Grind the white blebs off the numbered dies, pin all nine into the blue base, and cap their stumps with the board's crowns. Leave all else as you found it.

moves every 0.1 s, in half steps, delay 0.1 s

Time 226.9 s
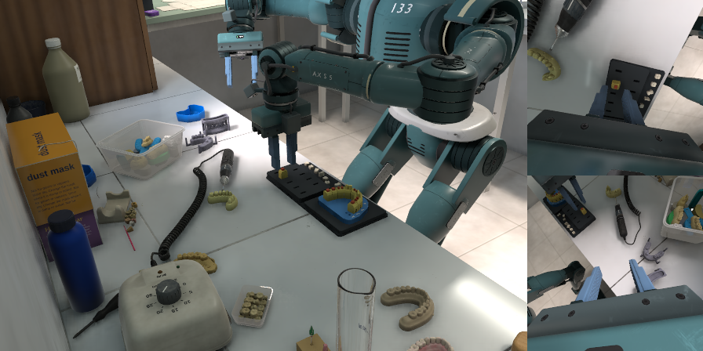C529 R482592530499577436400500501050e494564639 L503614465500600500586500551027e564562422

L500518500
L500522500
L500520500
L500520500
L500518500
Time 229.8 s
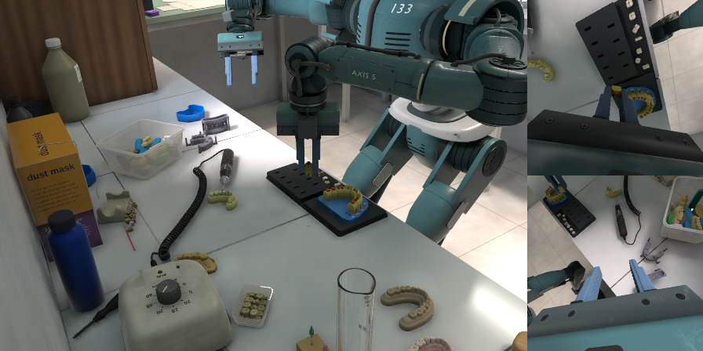C529 R482592530499577436400500501050e494564639 L516609447499600500599501484015e581561413

L539500443500564500500e555492485
L539500443500564500500
L536502443500564500500
L534504445500558500500
L529508455500548500500
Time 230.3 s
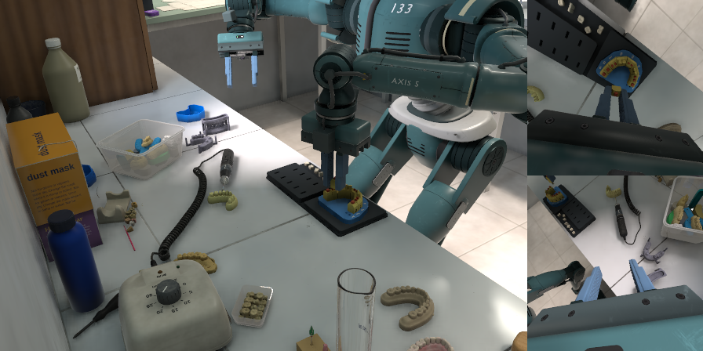C529 R482592530499577436400500501050e494564639 L526609431500600500573500432015e596561410

L519518473499530499500
L507526490497514500500
L500520497
hold
L500500500
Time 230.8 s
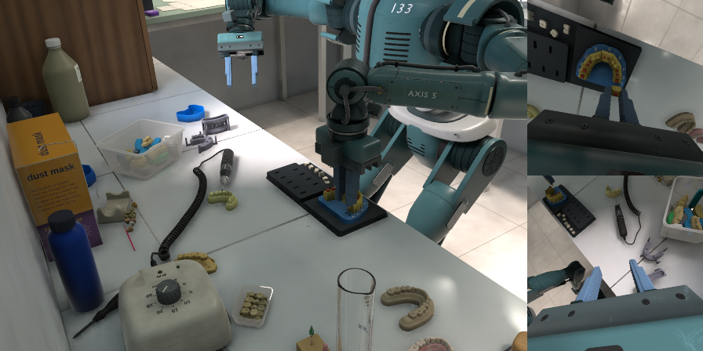C529 R482592530499577436400500501050e494564639 L530614427500600499559499419015e602562409

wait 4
L500502500
L500506500501500499500
L500508500501498499500
L500510500
L501510501
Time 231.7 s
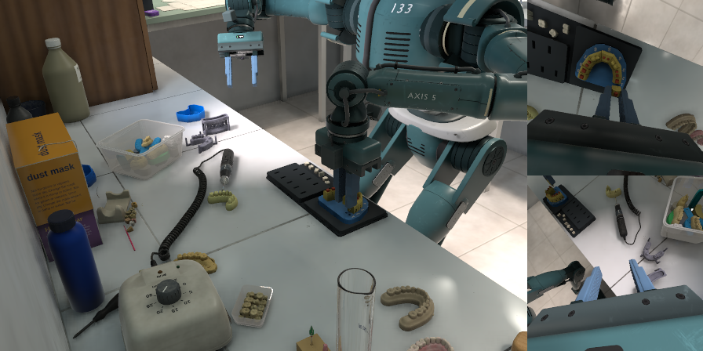C529 R482592530499577436400500501050e494564639 L530614427501600500560500420015e602563409

L501508501
L501508501
L501508501
L500510500
L500510500
